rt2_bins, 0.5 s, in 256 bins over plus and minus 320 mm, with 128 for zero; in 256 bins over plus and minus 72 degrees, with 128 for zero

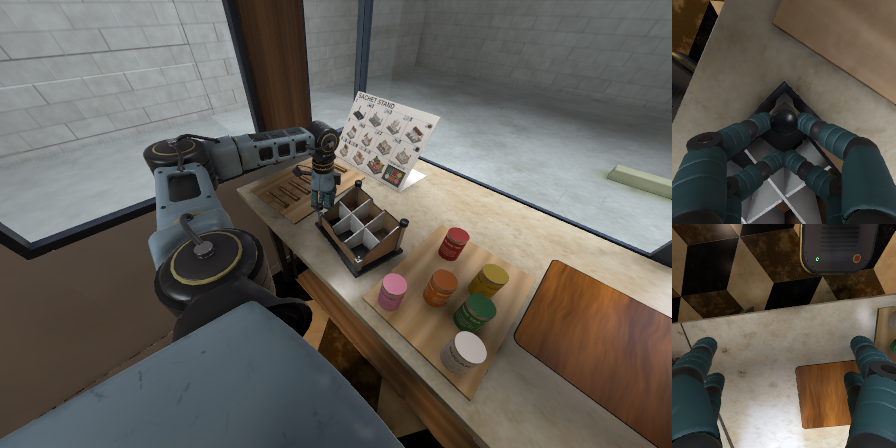R 342 -328 334, 0 0 -100, 0 100 0, 112, tips 19 -66 131, 19 66 131, -19 66 131, -19 -66 131. L 380 532 99, 0 0 -100, 76 66 0, 18, tips 19 17 131, 19 -17 131, -19 -5 127, -19 6 127. Base. Head 55 45. Camera 98 67 561, 40 58 -71, 82 -57 0

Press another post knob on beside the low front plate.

0 128 128 128 128 128 128 0 128 128 128 128 128 128 128 128 128 128 128 128 129 128 123 127 127 128 250 128 124 126 128 134 123 128 133 124 128 123 124 128 128 128 128 128
